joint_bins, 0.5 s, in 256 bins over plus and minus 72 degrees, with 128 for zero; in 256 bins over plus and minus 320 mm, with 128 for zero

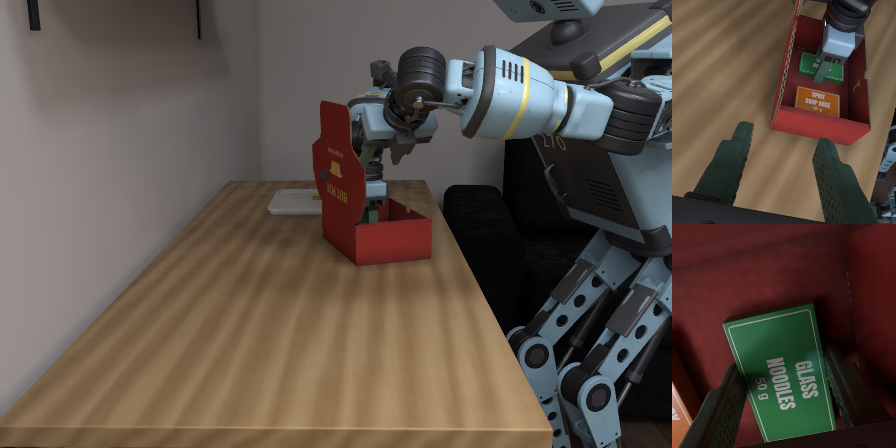R joints 118 14 -102 78 91 -78 64, 562 -55 16, 0 -1 -100, 0 -100 1, 55. L joints 116 40 -71 59 126 -86 -70, 641 225 225, -1 -77 -64, -100 0 1, 45. Torso joints 359. Base. Camera 1072 1325 404, -30 -92 -24, -95 31 -1

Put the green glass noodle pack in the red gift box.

128 128 128 128 128 128 128 157 128 128 128 128 128 128 128 104 128 128 128 128
